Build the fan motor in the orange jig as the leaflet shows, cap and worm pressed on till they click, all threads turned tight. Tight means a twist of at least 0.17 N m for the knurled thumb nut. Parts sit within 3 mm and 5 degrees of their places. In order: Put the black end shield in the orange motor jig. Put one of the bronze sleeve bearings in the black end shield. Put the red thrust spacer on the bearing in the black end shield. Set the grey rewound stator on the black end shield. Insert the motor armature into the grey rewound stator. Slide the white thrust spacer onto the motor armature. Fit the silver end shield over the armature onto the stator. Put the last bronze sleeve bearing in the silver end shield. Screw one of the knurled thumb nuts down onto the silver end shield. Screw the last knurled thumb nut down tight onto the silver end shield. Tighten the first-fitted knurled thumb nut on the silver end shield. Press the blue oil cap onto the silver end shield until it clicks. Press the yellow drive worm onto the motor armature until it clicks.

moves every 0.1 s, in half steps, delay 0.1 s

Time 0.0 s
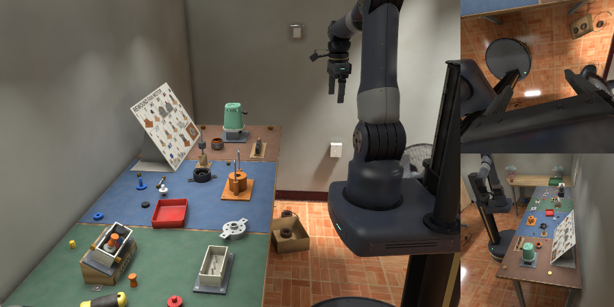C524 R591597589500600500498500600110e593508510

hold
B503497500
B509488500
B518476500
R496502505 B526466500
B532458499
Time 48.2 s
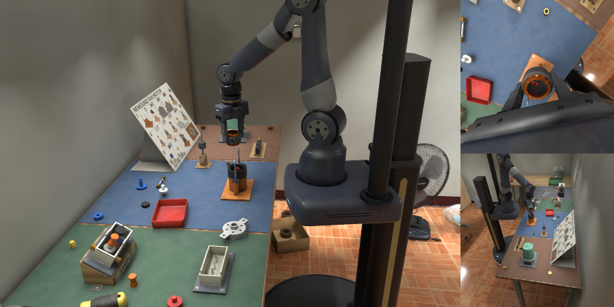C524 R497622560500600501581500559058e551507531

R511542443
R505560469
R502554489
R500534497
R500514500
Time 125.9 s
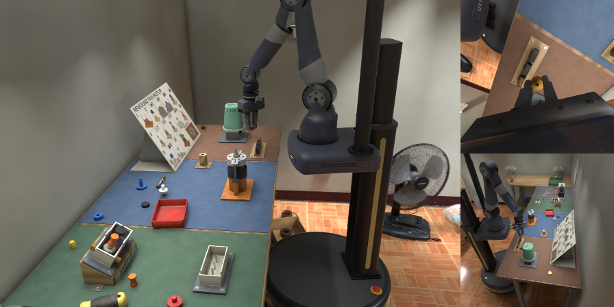C524 R516639631500600501421501438023e557509614

R471478400498456501500
R473476399497456500500
R475476398497456500500
R476476397497456500500
R477476398498456501500
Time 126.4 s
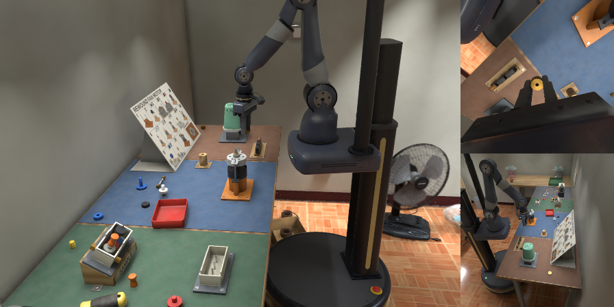C524 R509633603500600501453501411023e561507604

R479476397498456501500
R479476397499456498500
R482476398499456498500
R483476399498458501500
R486478407498466501500
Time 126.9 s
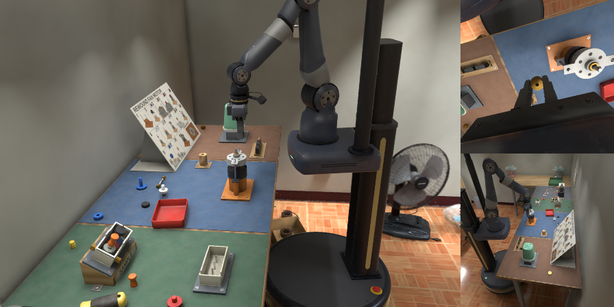C524 R504627578500600501490501401023e560508597

R488482420497474500500
R490496448499484498500
R495510476
R499510491
R500502500498500501500
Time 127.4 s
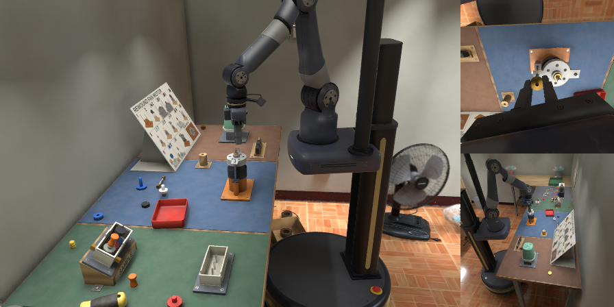C524 R501625561500600501510501401023e556509591

hold
hold
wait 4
R502500503
hold
hold
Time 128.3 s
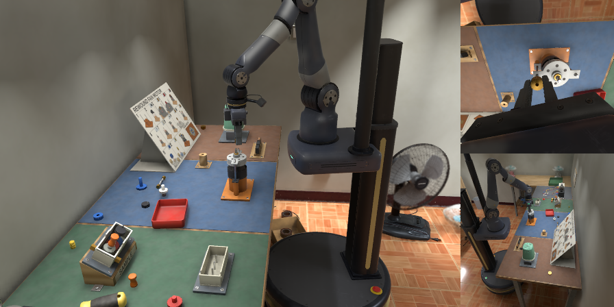C524 R501625561500600500510500401023e556509591

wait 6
R498502501
R498510501
R500516503
R502518503
R501516502
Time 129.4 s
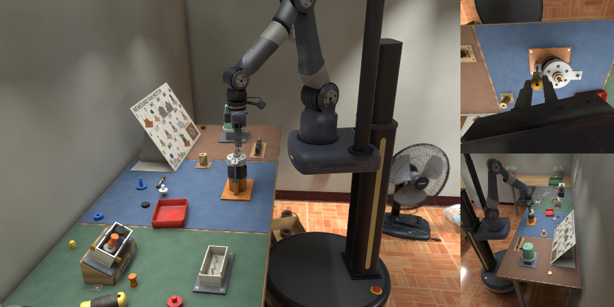C524 R501628561500600500510500401023e555510590

R500514500
R501512502
R501510502
R501508502
hold
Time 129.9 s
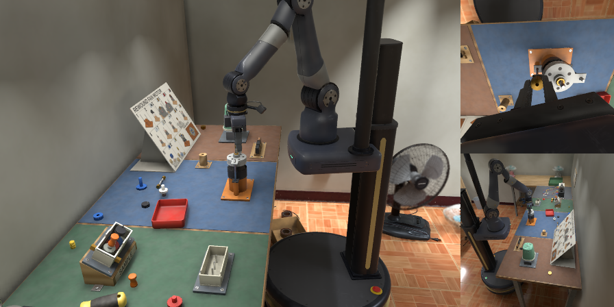C524 R501631561500600500510500401023e552511588

hold
R501504502
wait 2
R501504502500544500500
R501504502500590500500
R501504502500608500500
R501504502500608500500
R500504500498606501500
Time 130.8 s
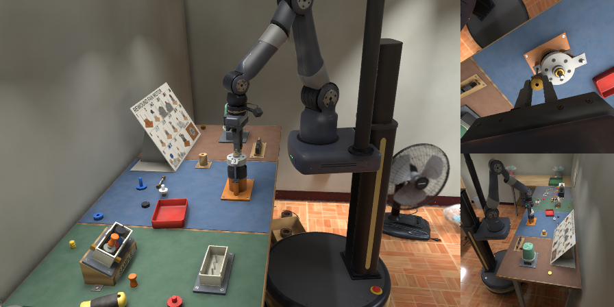C524 R501631561500600500458500409023e552511588

R500504500498608501500
R500504500498610501500
R500504500498608501500
R500504500498610501500
R500504500498610501500
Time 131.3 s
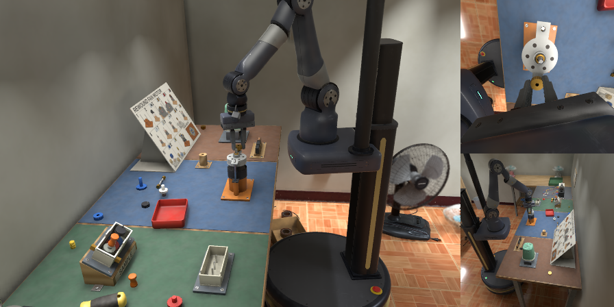C524 R501631561500600500401500486023e552511588

R498504501498608501500
R498504501498608501500
R498504501498608501500
R498504501498608501500
R498504501498610501500
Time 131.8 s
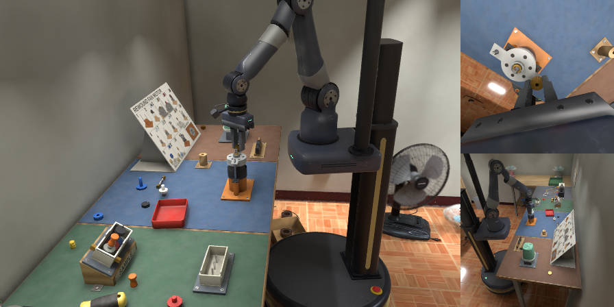C524 R501631561501600500436500577023e552511588

R498504501498608501500
R498504501500608500500
R498504501500608500500
R497504502500608503500
R497504502501608502500
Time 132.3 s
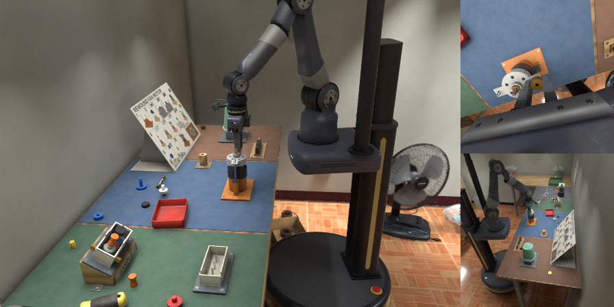C524 R501631561501600500523500597023e552511588

R497504502500608500500
R497504502498610501500
R498504504501610502500
R498504504501608502500
R500504503498608501500
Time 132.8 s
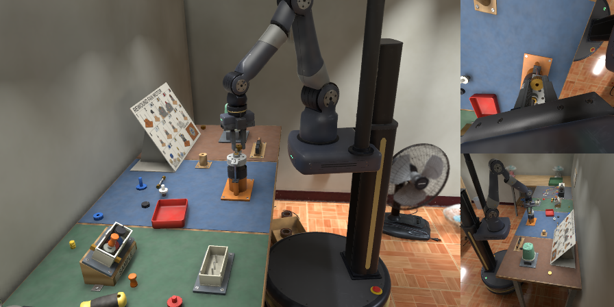C524 R501631561501600500597499522023e552511588

R500504503498608501500
R500504503500608500500
R500504503500602500510
R500504503501564502508
hold
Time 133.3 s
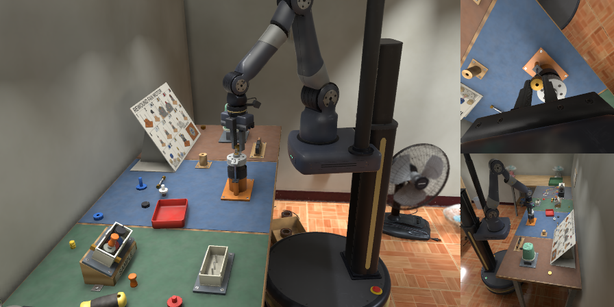C524 R501631561500600500572500430027e552511588

hold
R501498502500492500500
R501498502500454500500
R501498502500412500500
R501498502500394500500
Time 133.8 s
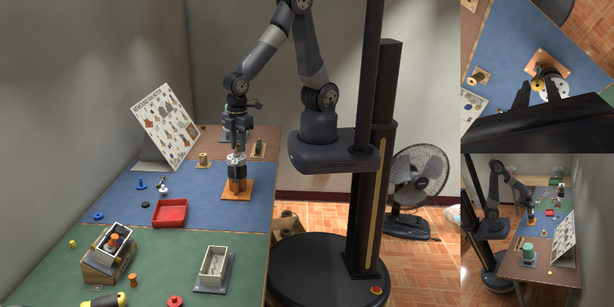C524 R501632561500600500575500434031e552511588

R501500502500390500500
R501500502500390500500
R500500503502388499500
R500498503502390499500
R501500502500390500500
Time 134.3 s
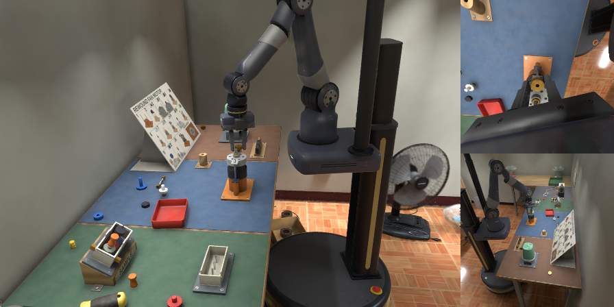C524 R501632561500600500595500530031e552511588

R501500502500388500500
R501498502500390500500
R500498500500390500500
R501500502500390500500
R501500502500390500500
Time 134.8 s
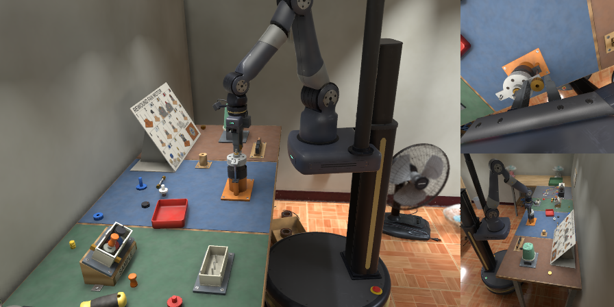C524 R501632561500600500531500595031e552511588

R501500502502390499500
R500498500502390499500
R500500500500390500500
R501500502500390500500
R502498503500388500500
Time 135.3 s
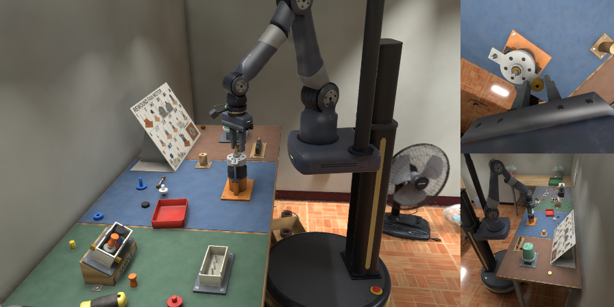C524 R501632561500600500426500568031e552511588

R501498502500388500500
R501500502500390500500
R501500502500390500500
R501500502500390500500
R501498502500390500500
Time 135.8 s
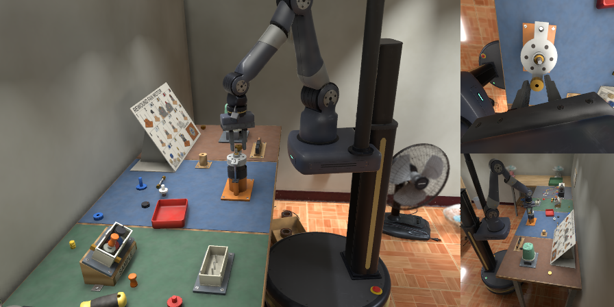C524 R501632561500600500405500469031e552511588

R500498500500390500500
R498500501501390502500
R500500503501390502500
R501498502500390500500
R501498502500398500500
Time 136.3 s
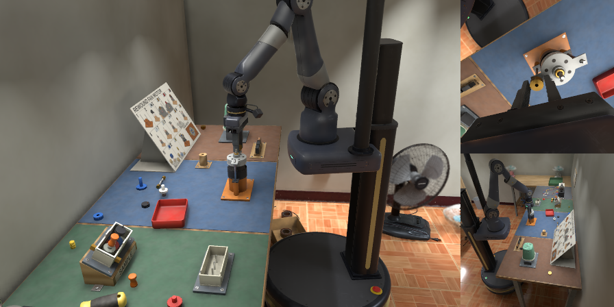C524 R501632561500600500479500402031e552511588

R501500502500436500500
R501500502500476500500
hold
hold
R501498502500502500469
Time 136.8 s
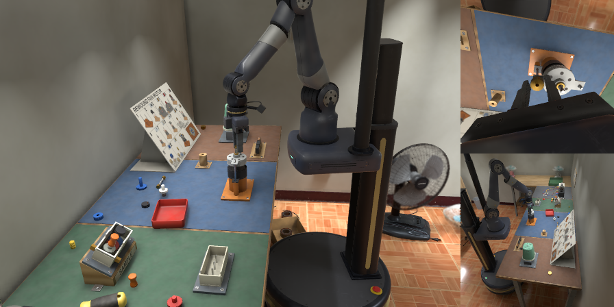C524 R501632561500600500528500404031e552511588

hold
hold
hold
R501500502500506500500
R501500502500546500500
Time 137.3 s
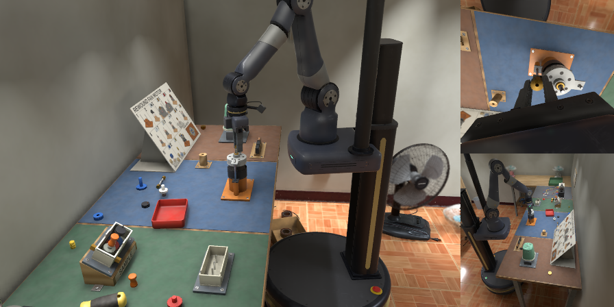C524 R501632561500600500527500404024e552511588

R501500502500588500500
R501500502498608501500
R501500502498610501500
R501500502498610501500
R500500500498610501500
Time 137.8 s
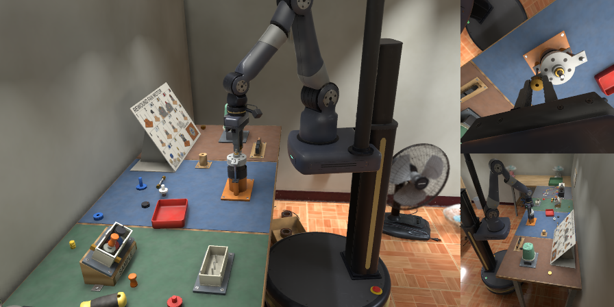C524 R501632561500600500463500407023e552511588

R500500500498610501500
R500500500498612501500
R500500500498610501500
R500500500498610501500
R498500501498610501500
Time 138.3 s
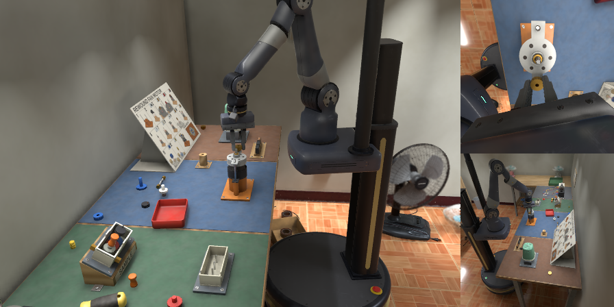C524 R501632561500600501400500496023e552511588

R498500501498610501500
R498500501498612501500
R498500501500612503500
R498500501500610503500
R498500501498610501500
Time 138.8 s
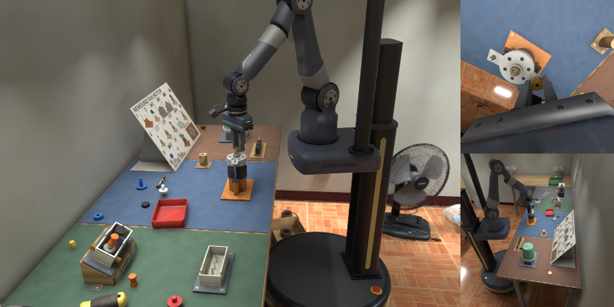C524 R501632561501600500446500584023e552511588

R498500501498610501500
R498500501501610502500
R497500502500610500500
R497500502498612501500
R497500502500612503500
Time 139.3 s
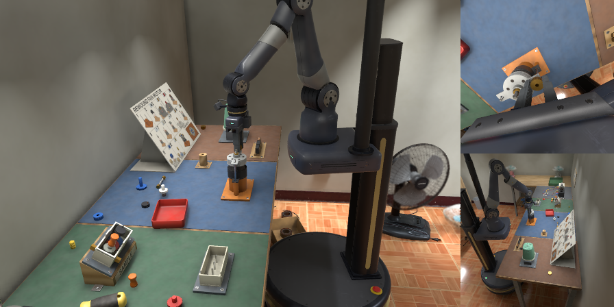C524 R501632561501600500545500589023e552511588

R497500502501610502500
R497500502501610502500
R498500504500610503500
R498500504500610503500
R500500503500610500500
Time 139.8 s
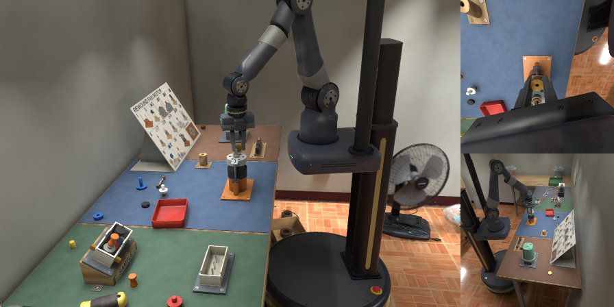C524 R501632561501600500600499504023e552511588

R500500503500610500500
R500500503500602500510
R500500503500566500508
hold
hold
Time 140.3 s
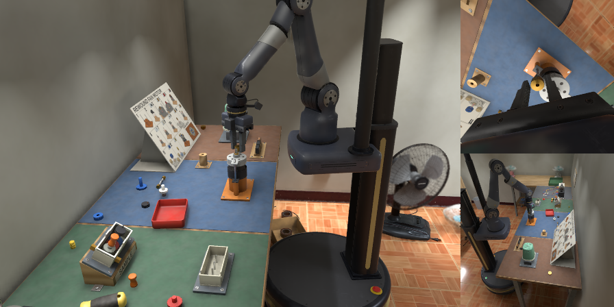C524 R501632561501600500568500426033e551511588

R501498502501492502500
R501498502501454502500
R501498502500412500500
R501498502500392500500
R501496502500390500500
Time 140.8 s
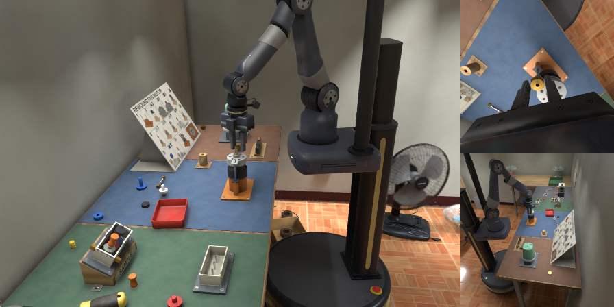C524 R501632561500600500587500450031e552511588

R501496502500388500500
R501496502500390500500
R501498502500390500500
R501500502502390499500
R501500502502390499500
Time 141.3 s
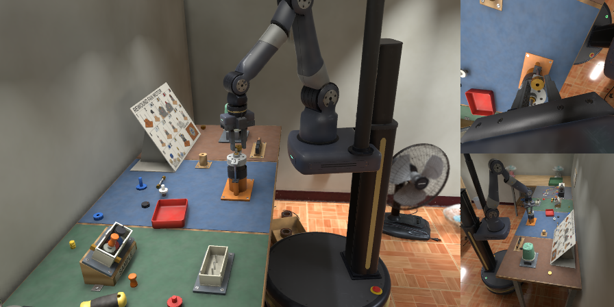C524 R501631561500600500591500540031e552511589

R500498500500390500500
R500498503500390500500
R500500503500390500500
R501500502500388500500
R501500502500390500500
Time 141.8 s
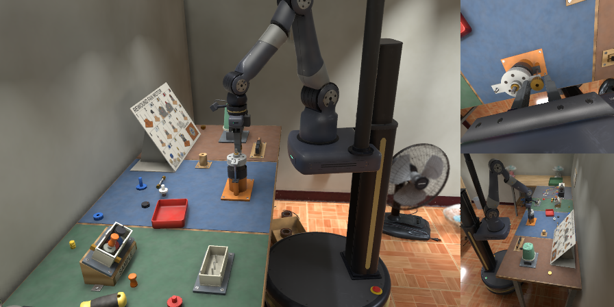C524 R501631561500600500500500600031e552511588

R501498502500390500500
R501498502502390499500
R500500500500390500500
R500500500500390500500
R501498502500390500500
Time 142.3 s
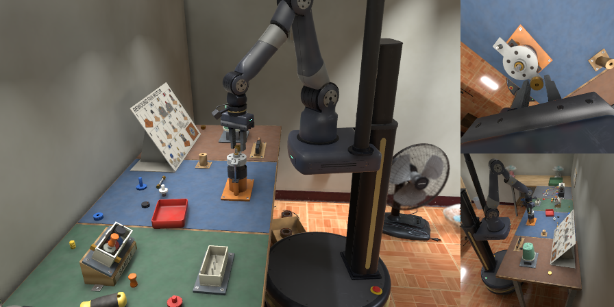C524 R501631561500600500414500550031e552511588

R501498502500390500500
R501500502501390502500
R501500502501390502500
R501498502500390500500
R500498503500390500500
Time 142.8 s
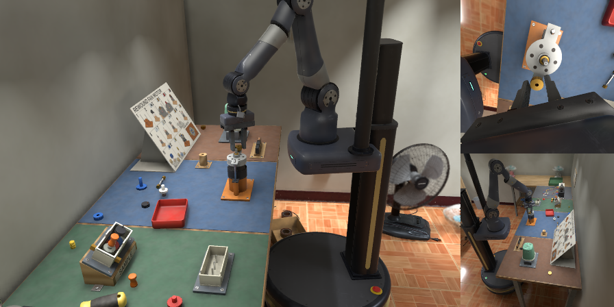C524 R501631561500600500413500451031e552511588

R500500503500390500500
R501500502500388500500
R501500502500390500500
R501498502500398500500
R501498502500436500500
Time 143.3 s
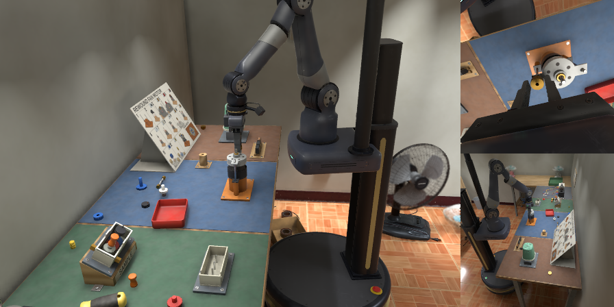C524 R501631561500600500499500400031e552511588

R500500500500478500500
hold
hold
R501498502500500500469
hold
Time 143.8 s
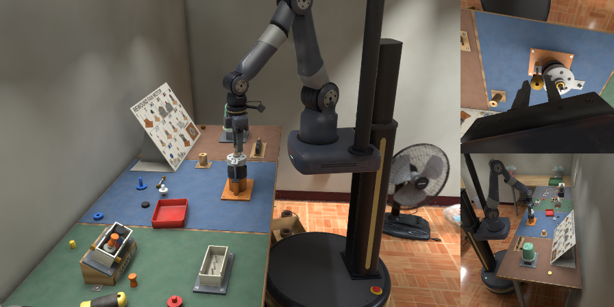C524 R501631561500600500527500404031e552511588

hold
hold
R501498502500508500500
R501500502500548500500
R501500502500588500500
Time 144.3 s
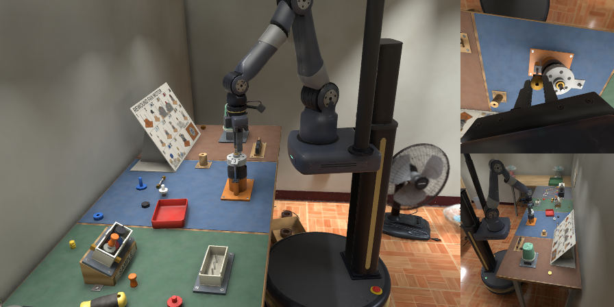C524 R501631561500600500521500402024e552511588

R501500502500606500500
R501500502500610500500
R501500502500612500500
R501500502500610500500
R500500500498610501500
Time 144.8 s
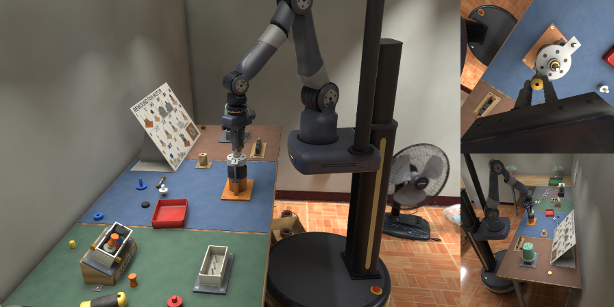C524 R501631561501600500428500430024e552511588

R500500500500610500500
R500500500500610500500
R500500500498610501500
R500500500498612501500
R498500501500612500500
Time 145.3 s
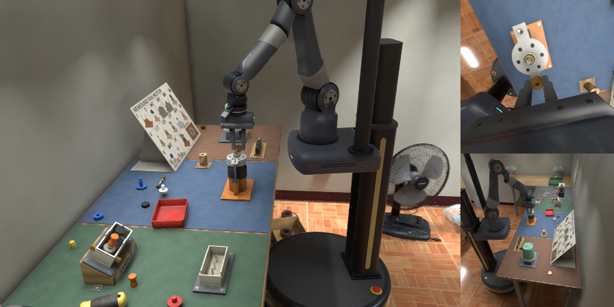C524 R501631561501600500401501516024e552511588

R497500500500610500500
R497500500501608502500
R497500500500610503500
R497500500498610501500
R498500501498610501500
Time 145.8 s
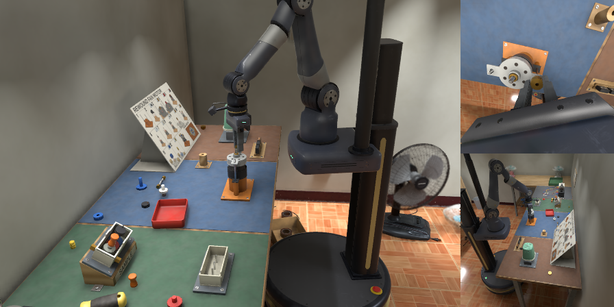C524 R501631561500600500465500594024e552511588

R497500502498610501500
R497500502498610501500
R497500502500610500500
R497500502501610502500
R497500502501612502500
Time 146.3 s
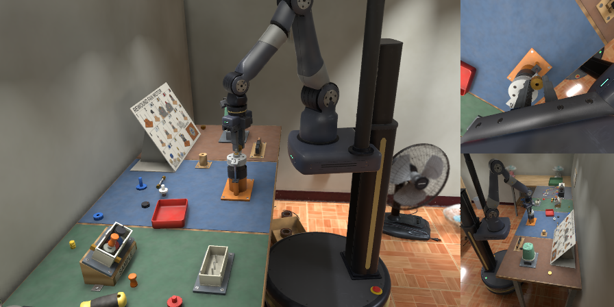C524 R501631561501600500571500570024e552511588

R498500504498610501500
R498500504498612501500
R498500504501610502500
R498500504501612502500
R500500503500610500500
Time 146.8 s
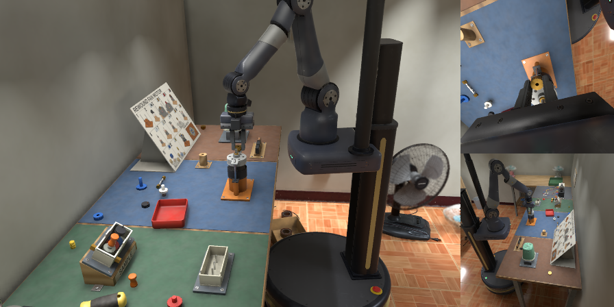C524 R501631561500600500596500473024e552511588

R500498503500602500510
R500498503500564500508
R500498503500524500500
hold
R501500502500492500500
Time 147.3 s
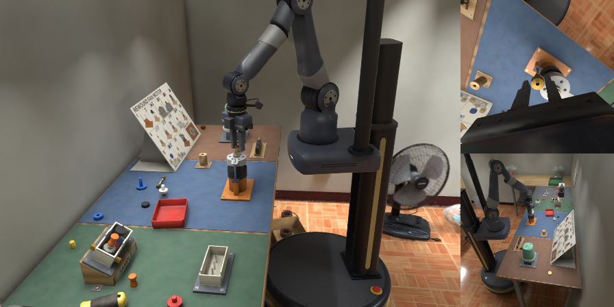C524 R501631561500600500564500423032e552511588

R501500502500452500500
R501500502500412500500
R501500502500394500500
R501500502500390500500
R501498502500390500500
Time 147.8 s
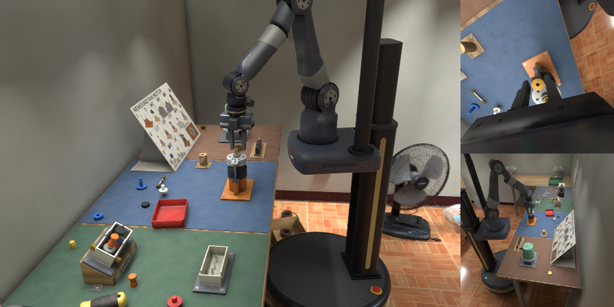C524 R501632561500600500598500478032e552511588

R501498502500390500500
R501498502500388500500
R501500502500388500500
R501500502500388500500
R501500502500390500500
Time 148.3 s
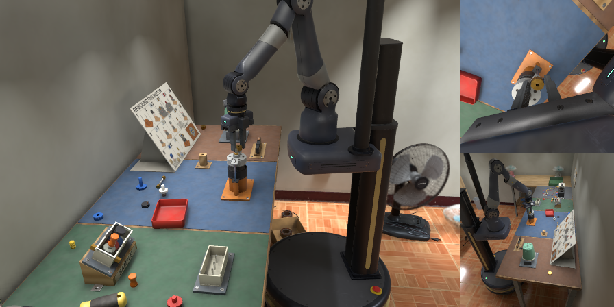C524 R501631561500600500567500574032e552511588

R501498502500390500500
R501498502500390500500
R501500502500390500500
R500500503500390500500
R500500503500390500500
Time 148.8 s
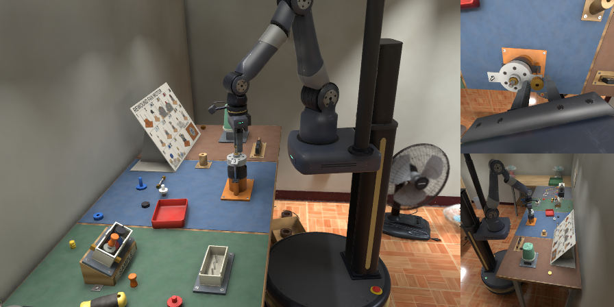C524 R501631561500600500470500595032e552511588

R500498500500390500500
R500498500500388500500
R501500502501390502500
R501500502501390502500
R501498502500388500500
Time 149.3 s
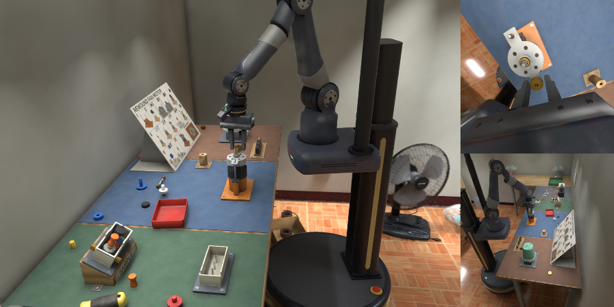C524 R501632561500600500402500522032e552511588

R501498502502390499500
R501500502500390500500
R501500502500390500500
R501498502500390500500
R500498500500388500500
